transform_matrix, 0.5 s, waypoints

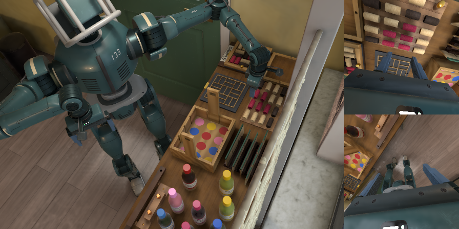R 333 -115 352, 0 0 -100, 0 -100 0, 110. L 295 551 119, -2 0 -100, 60 -80 -2, 51. Base. Camera 968 6 1221, -55 13 -82, 42 90 -13
right matrix: 1.000 0.000 0.000 0.333 0.000 -1.000 0.000 -0.115 0.000 0.000 -1.000 0.352; gripper: 0.110
left matrix: 0.802 0.596 -0.023 0.295 0.596 -0.803 0.004 0.551 -0.016 -0.017 -1.000 0.119; gripper: 0.051
base: 0.000 0.000 0.000

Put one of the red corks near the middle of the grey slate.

right matrix: 1.000 -0.001 0.001 0.333 -0.001 -1.000 0.001 -0.115 0.001 -0.001 -1.000 0.352
left matrix: 0.807 0.591 -0.021 0.297 0.591 -0.806 0.012 0.541 -0.009 -0.022 -1.000 0.038
